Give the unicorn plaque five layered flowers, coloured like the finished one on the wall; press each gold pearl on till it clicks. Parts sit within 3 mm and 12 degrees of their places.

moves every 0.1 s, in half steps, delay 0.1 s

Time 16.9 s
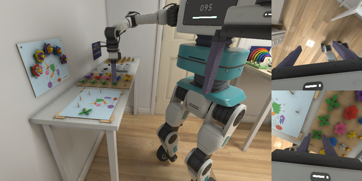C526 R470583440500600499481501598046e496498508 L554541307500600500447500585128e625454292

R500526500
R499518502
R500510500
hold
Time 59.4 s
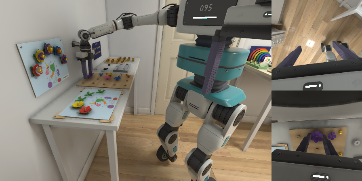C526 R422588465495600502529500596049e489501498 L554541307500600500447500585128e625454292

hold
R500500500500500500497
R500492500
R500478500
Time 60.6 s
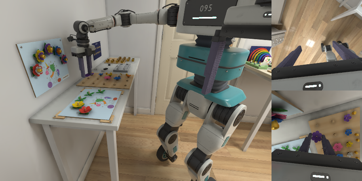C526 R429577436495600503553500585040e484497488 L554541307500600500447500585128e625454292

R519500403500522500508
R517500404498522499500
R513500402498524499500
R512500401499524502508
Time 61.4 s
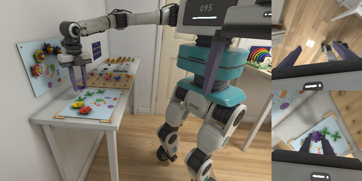C526 R435579395497600505578499563037e480501452 L554541306500600500447500585128e625454292

R498522484
hold
R500502500500500500508
hold
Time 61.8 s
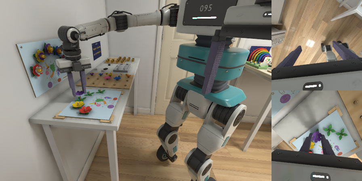C526 R435582393497600504578500563036e480502450 L554541307500600500447500585128e625454292

hold
R500504500
R500508500
R500512500500500500508
R500514500
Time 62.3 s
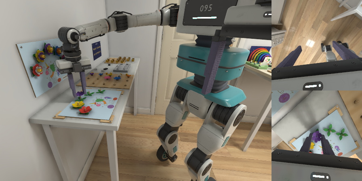C526 R435583393497600504578500563035e480503450 L554541307500600500447500585128e625454292

R500520500
R500528500500500500518
R500518500
R500506500
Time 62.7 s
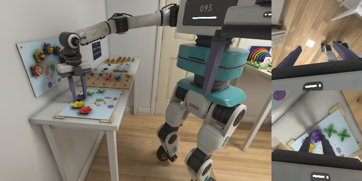C526 R435588393497600504578499563039e481505449 L554541307500600500447500585128e625454292

hold
hold
hold
R500496500
R500484500
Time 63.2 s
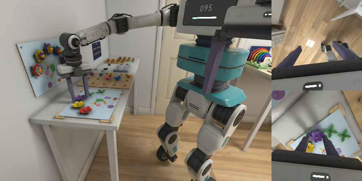C526 R435588393497600504578500563053e481505449 L554541307500600500447500585128e625454292

R502468504500498500500
R513452525500490500500
R527446551498480499500
R540462571498472499500
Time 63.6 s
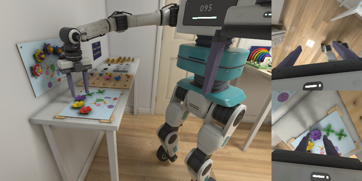C526 R436582395497600504576500566053e480502454 L554541306500600500447500585128e625454292

R547484585499466497500
R551498590500464496500
R552502593500464496500
R552502593500464496500
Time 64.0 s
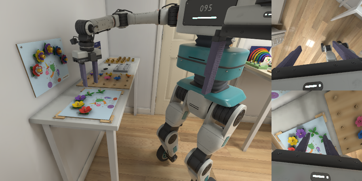C526 R445576412496600502558501582053e481498477 L554541307500600500447500585128e625454292

R553502591500464496500e537486595
R553502591500464496500
R553502591500466496500
R550502592500466496500
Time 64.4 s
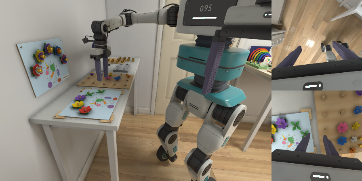C526 R457576432497600501534500594053e489496499 L554541307500600500447500585128e625454292

R551502590500466496500
R549510586499466497500
R543522578499470497500
R529530554501482498500
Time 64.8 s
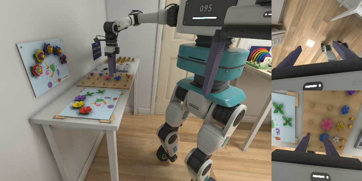C526 R469578454499600499505501600053e507495520 L554541307500600500447500585128e625454292

R514530526
R505520508
hold
hold
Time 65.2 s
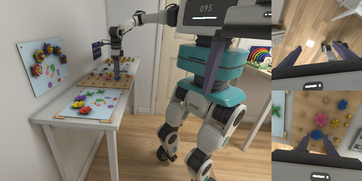C526 R472583459500600500500500600053e509495522 L554541307500600500447500585128e625454292

hold
R498512499
R499524497
R501522498
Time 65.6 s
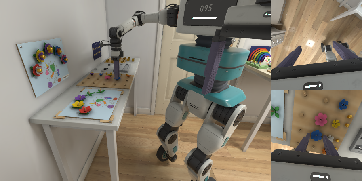C526 R472586459500600500500500600053e508496521 L554541307500600500447500585128e625454292

R500516500
hold
hold
R500500500500502500497
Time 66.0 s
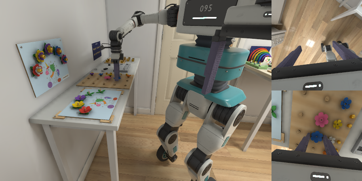C526 R472588459500600500500500600053e508496521 L554541307500600500447500585128e625454292

R500500500500502500496
hold
hold
R500500500500498500497
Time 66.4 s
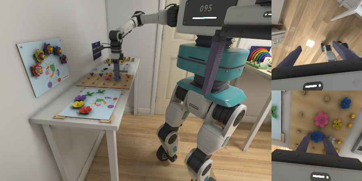C526 R472588459500600500501500600049e508496521 L554541307500600500447500585128e625454292

hold
R500500500500500500497
hold
R500498500
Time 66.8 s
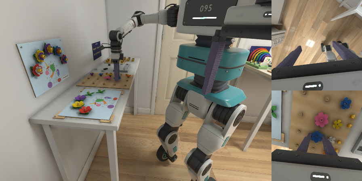C526 R472588459500600500500500600046e508496521 L554541307500600500447500585128e625454292

R500486500500500500497
R498472496
R486458477500498500500
R473452457500496500497
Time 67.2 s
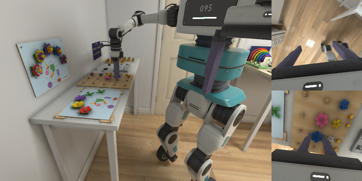C526 R472584458500600500500500600043e508496521 L554541307500600500447500585128e625454292

R461466435501494498496
R454484423501492498508e435498434
R450494418500492500508
R450498415499492502500
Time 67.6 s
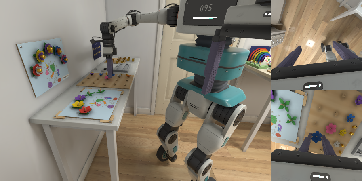C526 R463577443501600500495500600040e497496511 L554541307500600500447500585128e625454292

R450502415499492502500
R450500415499492502500
R450500418499494502500
R452502419499494502508
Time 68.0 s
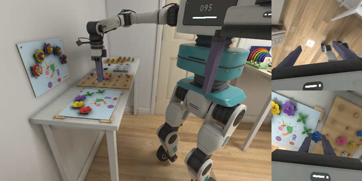C526 R450577422501600500489500599040e484497488 L554541307500600500447500585128e625454292

R453508422499492502500
R457516430499494502500
R471522453499496502508
R485522476
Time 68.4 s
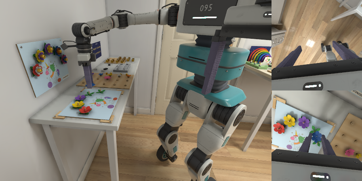C526 R442580408501600500485500599038e480499473 L554541307500600500447500585128e625454292

R493514493
R498506499499500502508
hold
hold
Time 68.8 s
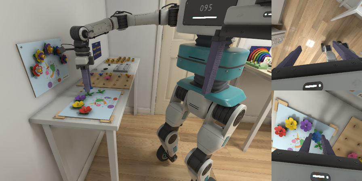C526 R441582407500600500484500599037e480501470 L554541307500600500447500585128e625454292

R501504503500500500508
R501508503
R500512500
R500514500
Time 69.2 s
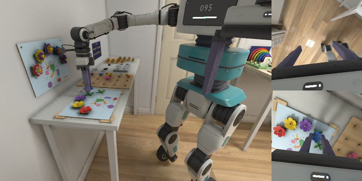C526 R441584407500600500484500599036e480502470 L554541307500600500447500585128e625454292

R500520500500500500508
R500528500500502500517
R499520502
R500506500
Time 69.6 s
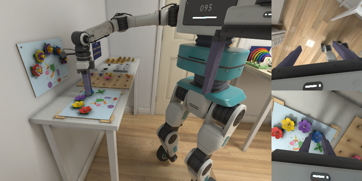C526 R441588407500600499485501599040e480504469 L554541307500600500447500585128e625454292

hold
hold
hold
R500496500
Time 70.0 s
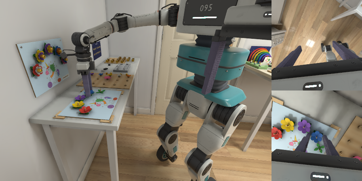C526 R441588407500600500485500599053e480504469 L554541307500600500447500585128e625454292

R500482500
R501468506
R507456530500496500500
R516452560500494500500
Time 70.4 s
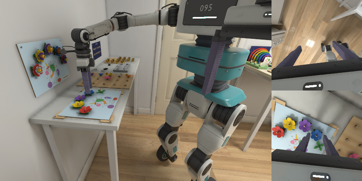C526 R441583408500600499484500599053e480502470 L554541307500600500447500585128e625454292

R522468583501494498500
R525488597501494498500
R527498603501492498500e535484594
R528500604501492498500
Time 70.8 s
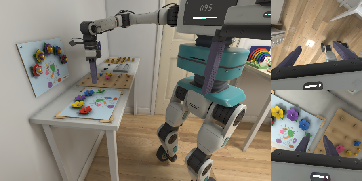C526 R447578430500600500478500598053e486497493 L554541307500600500447500585128e625454292

R528500601500492500500
R528502601500492500500
R526510600501492498500
R523516591501494498500
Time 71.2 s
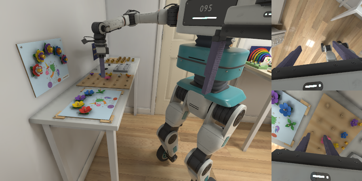C526 R452578450499600499473500596053e495496508 L554541307500600500447500585128e625454292

R516524560
R509528530
R502518511
hold
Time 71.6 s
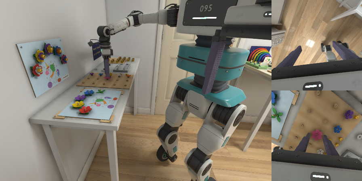C526 R455583461500600499471500596053e503496516 L554541307500600500447500585128e625454292

R500500500
hold
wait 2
R500512500
R499524497
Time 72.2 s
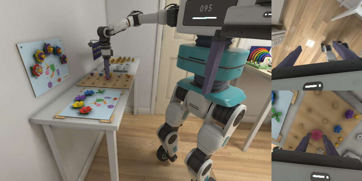C526 R455583461500600500471500596053e502496516 L554541307500600500447500585128e625454292

R499524497
R498516499
R500508500
hold
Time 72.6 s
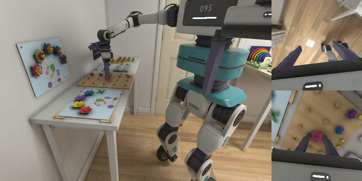C526 R455588461500600500471500596053e502497515 L554541307500600500447500585128e625454292

hold
R500500500500500500497
R500500500500500500496
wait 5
R500500500500500500497
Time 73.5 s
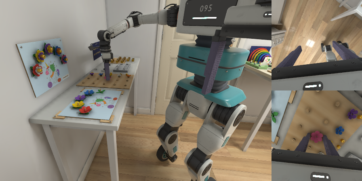C526 R455588461500600500471500596049e502497515 L554541307500600500447500585128e625454292

hold
hold
R500498500500500500497
hold
R498498499
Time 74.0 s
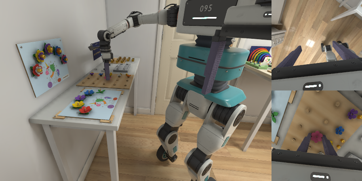C526 R455588461500600500471500596045e502497515 L554541307500600500447500585128e625454292

R499484497500500500497
R500468493
R499458464500504500500
R498458432500506500497
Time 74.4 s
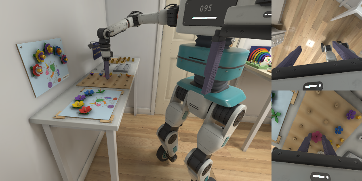C526 R455583459500600500472500596042e501496515 L554541307500600500447500585128e625454292

R497472408500508500496
R498490399501510498508e446496432
R497498394500510500508e449502424
R497500394499508502500e454508420
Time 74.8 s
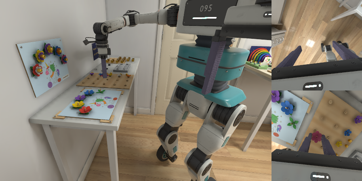C526 R455578439500600500478500598039e490497500 L554541307500600500447500585128e625454292

R499508397500508500508e459508416
R498510406500508500500
R498516432
R499522464497502501500
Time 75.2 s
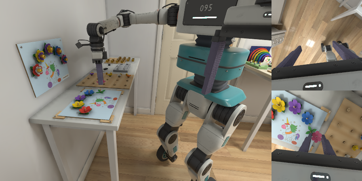C526 R454580417501600501484499599040e483499484 L554541307500600500447500585128e625454292

R500516486
hold
hold
R499500502500500500508
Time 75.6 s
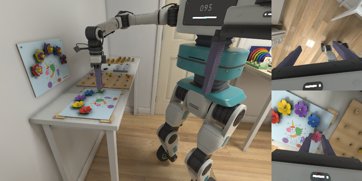C526 R454582414500600500485500599038e482500482 L554541307500600500447500585128e625454292

hold
R502500501
R502500501500500500508
R500500500
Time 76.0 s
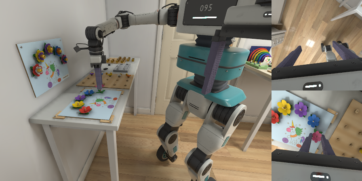C526 R454582414500600500485500599036e482500483 L554541307500600500447500585128e625454292

hold
hold
R500504500500500500508
R500508500
R500512500
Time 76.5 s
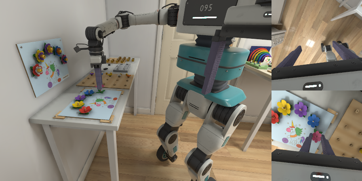C526 R454583414500600500485500599035e482500482 L554541307500600500447500585128e625454292

R500514500
R500520500
R500528500500500500517
R500518500
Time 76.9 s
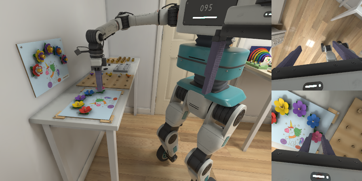C526 R454588414500600500485500599039e482502482 L554541307500600500447500585128e625454292

hold
R500500500
hold
hold
R500496500
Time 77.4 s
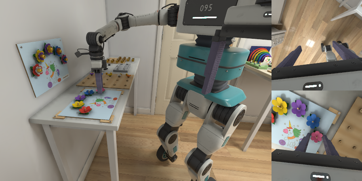C526 R454588414500600500485500599053e482502482 L554541307500600500447500585128e625454292

R500484500
R502470504500500500497
R508456524
R517450551500502500500
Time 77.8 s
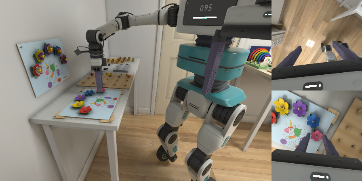C526 R454585415500600500485500599053e482501483 L554541307500600500447500585128e625454292

R525464576500504500500
R530486590501504498497
R529496595501506498500
R531500596501506498497
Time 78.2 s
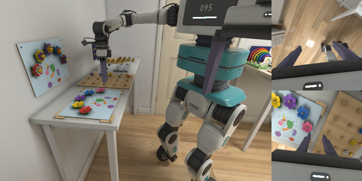C526 R460577433500600500488500599047e492497503 L554541307500600500447500585128e625454292

R531500596501504498500
R531500596500504500497
R532502594500506500500
R532504594
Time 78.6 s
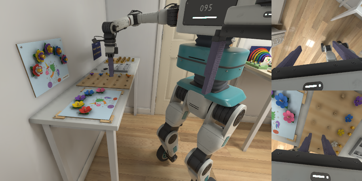C526 R466577451500600499491501600041e502495516 L554541307500600500447500585128e625454292

R529510592501504498500
R525518583501504498500
R518526554
R510528525
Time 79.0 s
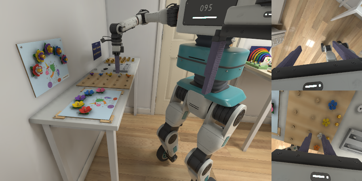C526 R473579471500600499494501600041e518493528 L554541307500600500447500585128e625454292

R503518509
hold
hold
hold
